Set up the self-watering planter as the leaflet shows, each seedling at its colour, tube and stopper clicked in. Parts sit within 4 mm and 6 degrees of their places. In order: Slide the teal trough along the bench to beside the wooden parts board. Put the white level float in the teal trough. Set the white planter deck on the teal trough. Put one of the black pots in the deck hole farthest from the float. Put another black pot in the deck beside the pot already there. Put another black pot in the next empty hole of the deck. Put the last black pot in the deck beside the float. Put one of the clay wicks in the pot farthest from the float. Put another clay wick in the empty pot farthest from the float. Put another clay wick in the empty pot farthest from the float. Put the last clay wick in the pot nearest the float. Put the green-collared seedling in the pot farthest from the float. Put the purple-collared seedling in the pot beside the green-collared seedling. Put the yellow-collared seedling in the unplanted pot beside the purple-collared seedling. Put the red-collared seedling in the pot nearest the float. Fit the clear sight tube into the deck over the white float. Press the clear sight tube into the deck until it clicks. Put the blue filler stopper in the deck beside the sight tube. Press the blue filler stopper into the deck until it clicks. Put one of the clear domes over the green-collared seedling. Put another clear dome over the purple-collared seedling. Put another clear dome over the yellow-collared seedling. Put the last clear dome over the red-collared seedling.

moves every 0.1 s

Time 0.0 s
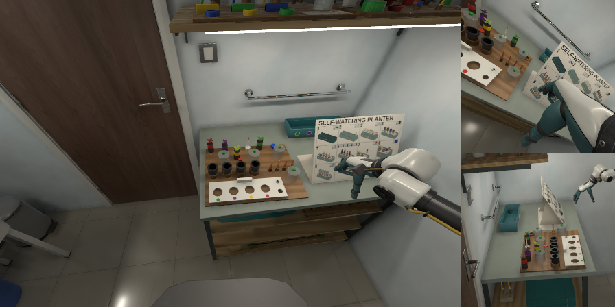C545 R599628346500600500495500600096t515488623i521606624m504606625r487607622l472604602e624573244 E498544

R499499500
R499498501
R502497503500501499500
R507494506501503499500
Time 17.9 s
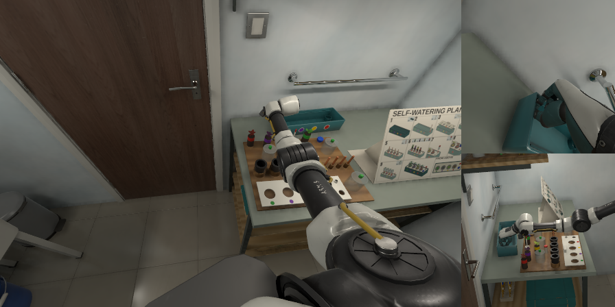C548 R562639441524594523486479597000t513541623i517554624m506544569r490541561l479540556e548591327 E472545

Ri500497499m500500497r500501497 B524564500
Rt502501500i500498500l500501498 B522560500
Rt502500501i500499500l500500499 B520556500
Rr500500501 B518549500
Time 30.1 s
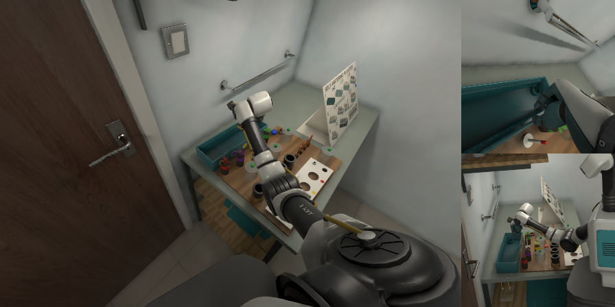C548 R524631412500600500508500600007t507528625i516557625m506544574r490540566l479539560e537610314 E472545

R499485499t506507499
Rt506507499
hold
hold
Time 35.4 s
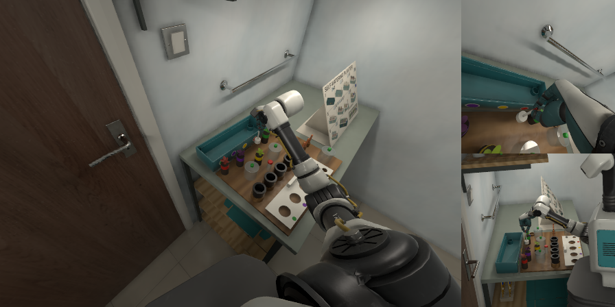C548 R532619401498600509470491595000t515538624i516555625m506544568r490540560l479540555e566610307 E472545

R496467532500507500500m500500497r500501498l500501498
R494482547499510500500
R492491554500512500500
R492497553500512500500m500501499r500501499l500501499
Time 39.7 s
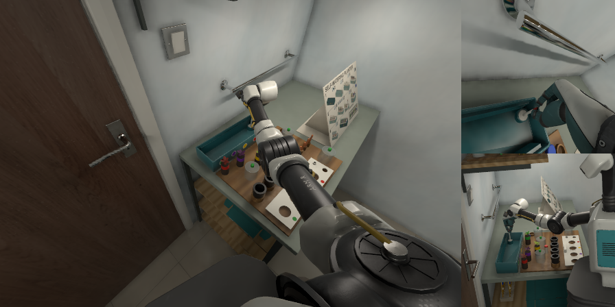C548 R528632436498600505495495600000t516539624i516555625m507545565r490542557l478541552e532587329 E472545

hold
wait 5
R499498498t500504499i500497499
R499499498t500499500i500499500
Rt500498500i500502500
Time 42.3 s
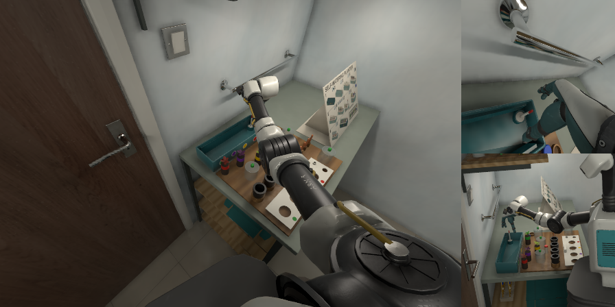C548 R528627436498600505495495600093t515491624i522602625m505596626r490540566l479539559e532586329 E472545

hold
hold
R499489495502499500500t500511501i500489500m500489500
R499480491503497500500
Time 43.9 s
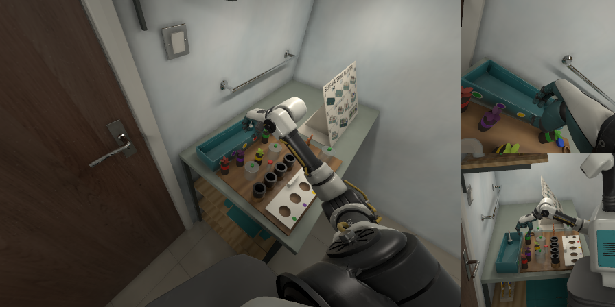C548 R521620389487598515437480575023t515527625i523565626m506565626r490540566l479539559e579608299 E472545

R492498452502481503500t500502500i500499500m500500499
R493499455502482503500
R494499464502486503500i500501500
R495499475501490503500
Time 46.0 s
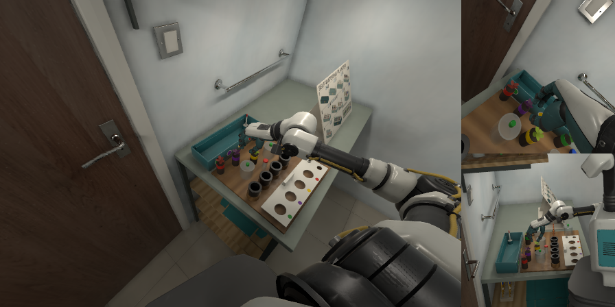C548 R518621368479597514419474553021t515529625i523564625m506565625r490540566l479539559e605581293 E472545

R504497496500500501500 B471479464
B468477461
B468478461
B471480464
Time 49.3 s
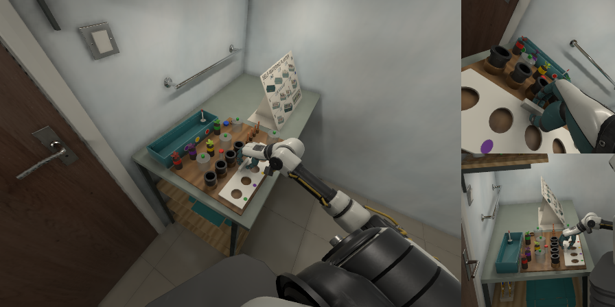C547 R516645369478597514419474553021t515529625i523564625m506565625r490540566l479539559e589610283 E472545

hold
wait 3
R502499498
R503499497
R504498497
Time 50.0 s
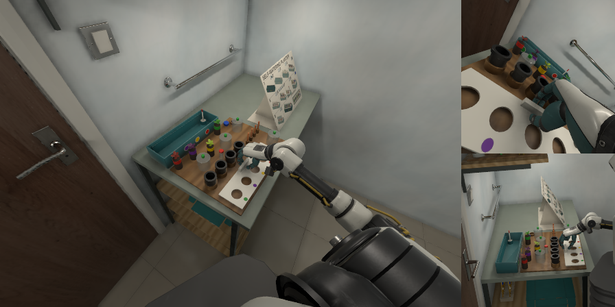C547 R517645369479597514419474553021t515529625i523564625m506565625r490540566l479539559e591609283 E472545

R503498497
hold
hold
hold
Rt500508500
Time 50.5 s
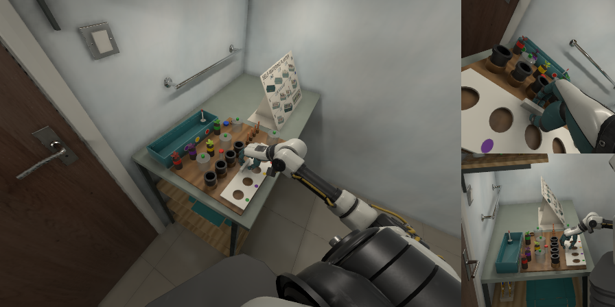C547 R518645368479597514419474553021t515529625i523564625m506565625r490540566l479539559e593607283 E472545

Rt503522495
hold
Rt503516495
Rt503521491m500498500
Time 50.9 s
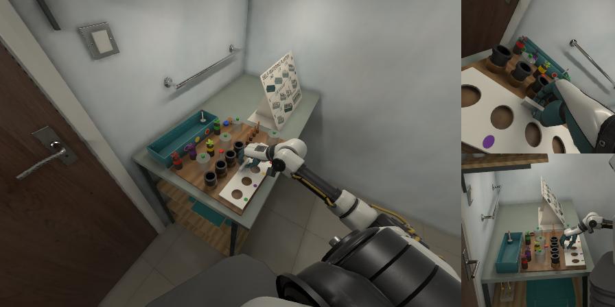C547 R518645368479597514419474553010t517542623i524567626m506567625r490540566l479539559e593607283 E472545

Rt504527487
Rt504529484
Rt503528483
Rt503527483
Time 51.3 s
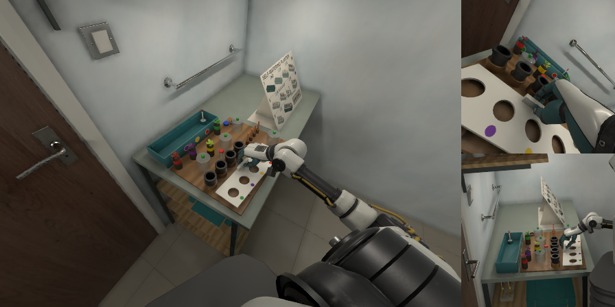C547 R518645368478597514419474553007t518551620i524573627m507572627r490540566l479539559e593607283 E472545

Rt502525483m500493498
hold
hold
R499489499
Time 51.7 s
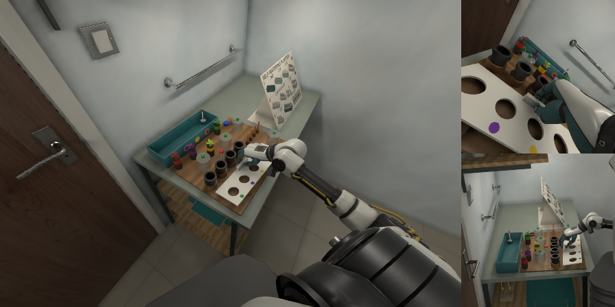C547 R518645368478597514419474553006t518554619i525575627m507574627r490540566l479539559e593607283 E472545

R499477499
R499461499
R499451500
R495446502
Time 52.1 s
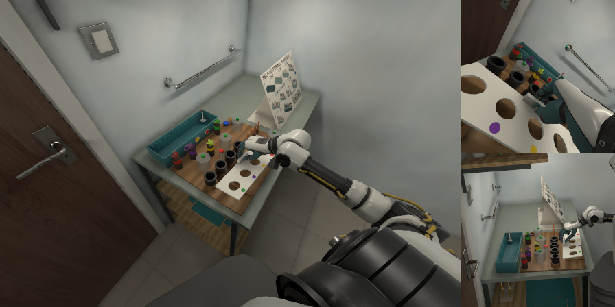C547 R518633368478597515419474553006t518554619i525576627m507575627r490540566l479539559e599596288 E472545

R491450506
R484464511
R478479515
R474488517
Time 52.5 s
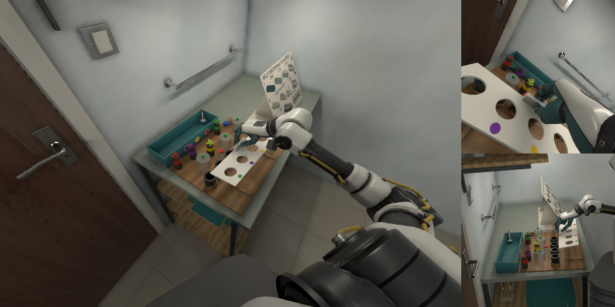C547 R513619372478597514419474553006t518554619i525576627m507575628r490540566l479539559e594598295 E472545

R469491522
R465494525
R459497528
R456497531
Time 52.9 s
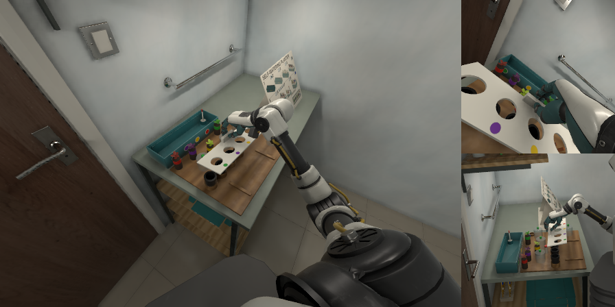C548 R500617381478597514419474553006t518554618i525576627m507575628r490540566l479539559e564615302 E472545

R452496533
R452496534501501500500
R453496534
R453496534
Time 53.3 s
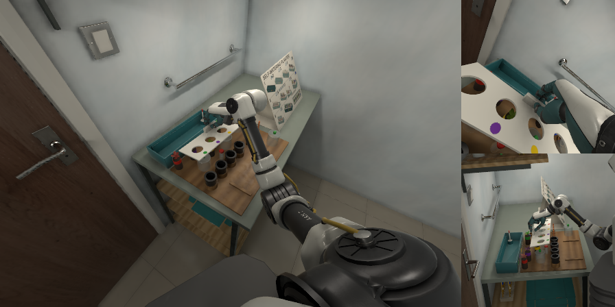C548 R482616395478597514419474553006t518554618i525576627m507575628r490540566l479539559e534613310 E472545

R453496534
R453496534
R456496533
R459496531
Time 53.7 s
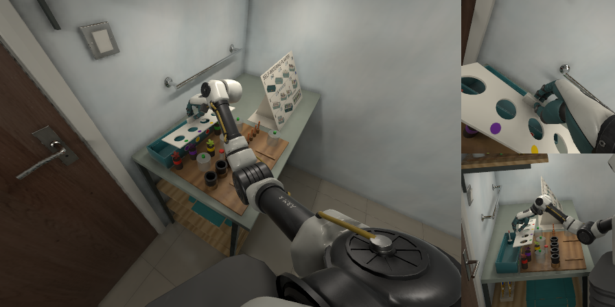C548 R463615408478597514419475553006t518554618i525576627m507575628r490540566l479539559e515600318 E472545

R464497528
R473497522
R483498515
R493498507
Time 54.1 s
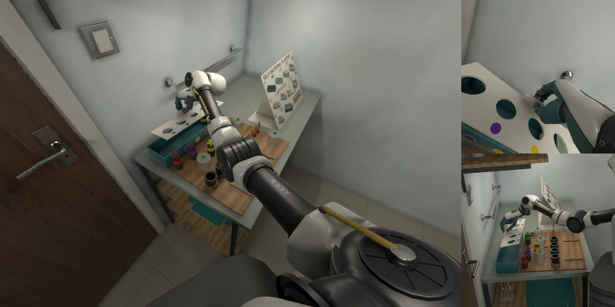C548 R451615417479597514419474553006t518554618i525576627m507575628r490540566l479539559e506583323 E472545

hold
R502498499
hold
hold
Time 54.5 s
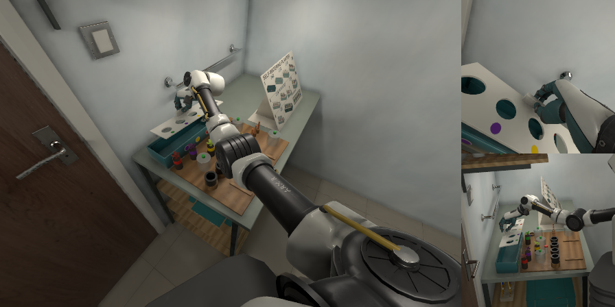C548 R450615418478597515420474553006t518554618i525576627m507575628r490540566l479539559e505582324 E472545

hold
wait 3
R501497497
hold
R501497497
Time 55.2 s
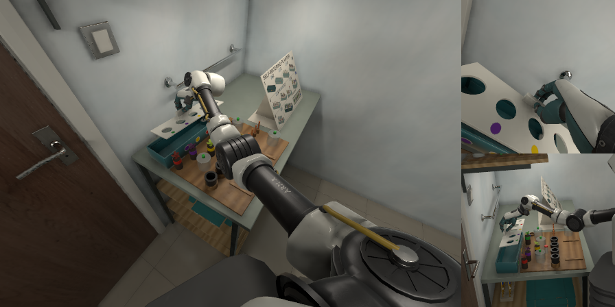C548 R451615417478597515420474554006t518554618i525576627m507575628r490540566l479539559e505583323 E472545

hold
hold
hold
B503504500
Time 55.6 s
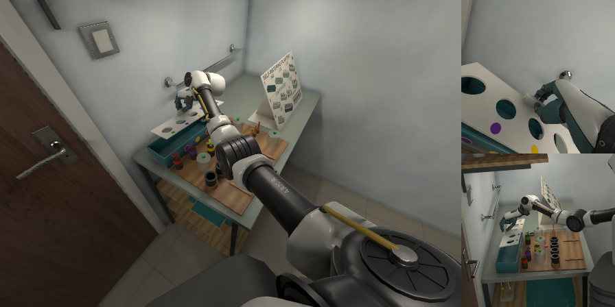C548 R451615417478596515420474554006t518554618i525576627m507575628r490540566l479539559e505583323 E472545

B511513501
B520523502
B523527503
B518522503
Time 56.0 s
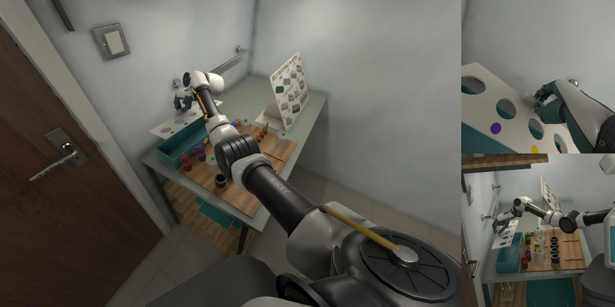C548 R450615417479597515420474554006t518555618i525576627m507575628r490540566l479539559e507582323 E472545

hold
hold
R511494496500500501500
hold
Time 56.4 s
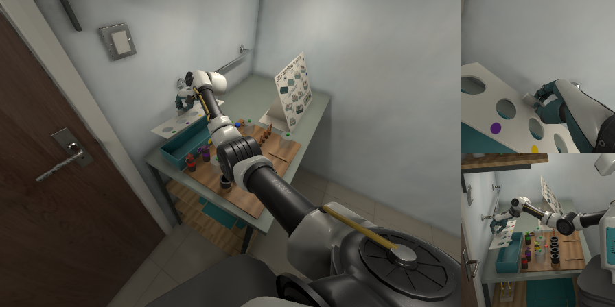C548 R451614417478596515420473554006t518555618i525576627m507575628r490540566l479539559e505584323 E472545

R497500499
hold
hold
hold
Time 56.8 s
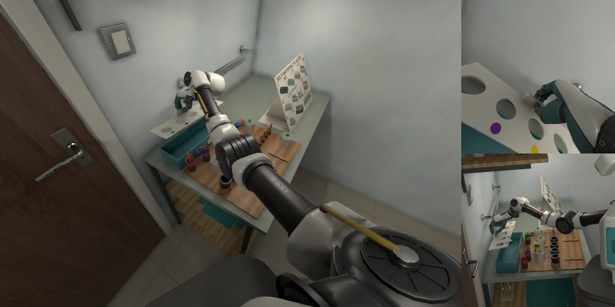C548 R451615417478597514420474554006t518555618i525576627m507575628r490540566l479539559e506582323 E472545

hold
hold
hold
hold
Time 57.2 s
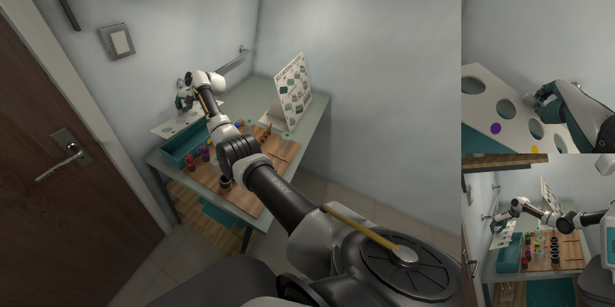C548 R451615417478597514420474554006t518555618i525576627m507575628r490540566l479539559e505583324 E472545

hold
hold
hold
R504500496502500502500
R507503494504500503500
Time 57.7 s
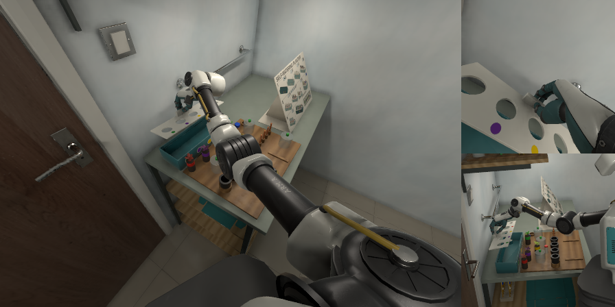C548 R451615417477596515420473553006t518555618i525576627m507575628r490540566l479539559e506584323 E472545

R509506492505500504500
R508506492505500504500
R508508492505500504500
R508509492505500504500
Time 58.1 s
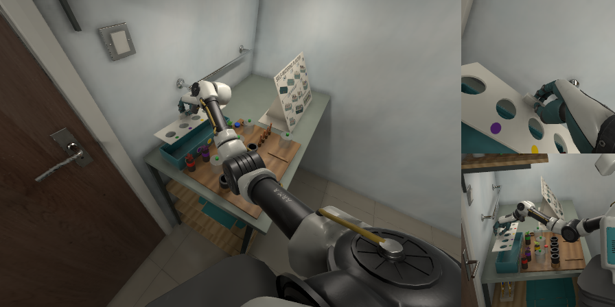C548 R454618415472594521422465551006t518555618i525576627m507575628r490540566l479539559e510595319 E472545

R508509492505500504500
R508509493504500504500
R505509495503500503500
R502508497
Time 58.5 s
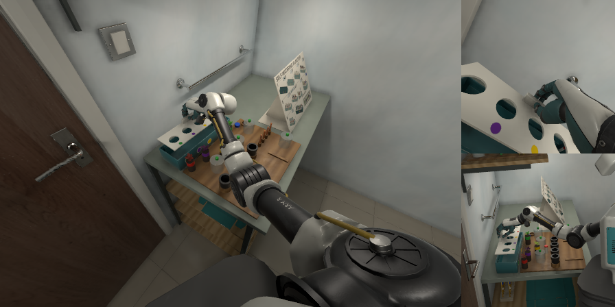C548 R457623413467591527424458549006t518555618i525576627m507575628r490540566l479539559e515603315 E472545

R500508498
R500509499
R500513498
R500516498
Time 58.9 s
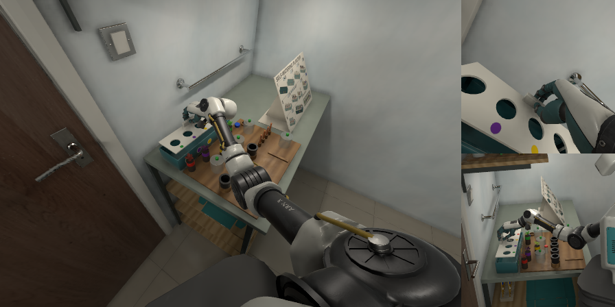C548 R457627413467591527424458549006t518555618i525576627m507575628r490540566l479539559e515604315 E472545

R500517498
R499516499
R499513498
R499510498
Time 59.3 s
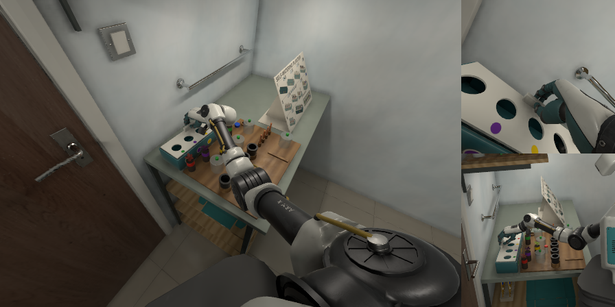C548 R457635413467591527424458549006t518555618i525576627m507575628r490540566l479539559e515605314 E472545

R500505498
hold
hold
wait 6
R499498499
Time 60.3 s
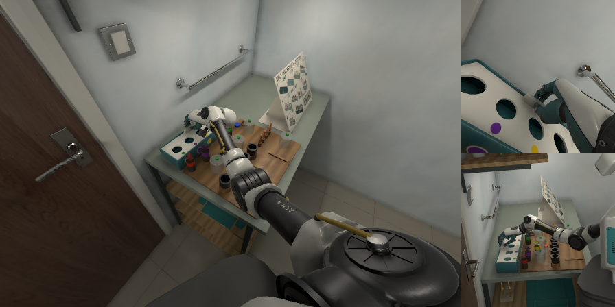C548 R457636413467591527424458549006t518555618i525576627m507575628r490540566l479539559e516605314 E472545

hold
R499497499
hold
hold
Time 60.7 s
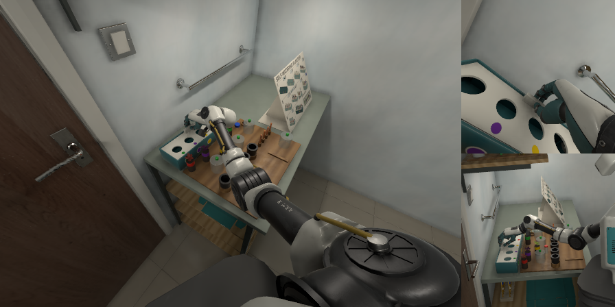C548 R457636413467591527424458549006t518555618i525576627m507575628r490540566l479539559e515605314 E472545

Rt499498501i499494500m500495499
Rt500499500i500499500m500499500
R499497499t500499500i500502500m500502500
R500497498t500499499i500505499m500505499
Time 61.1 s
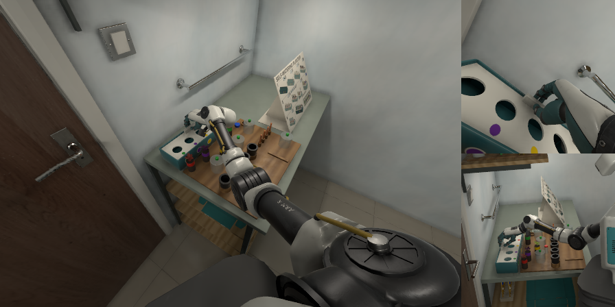C548 R457636414467591527424458549011t518551620i525577627m507576628r490540566l479539559e515604314 E472545

R500496498t499481502i500509498m500510498
R500495498t498471504i499504499m499505499
R499488499498500498500t498474504i499497499m499498499
R500479498497500496500i499491499m499491499
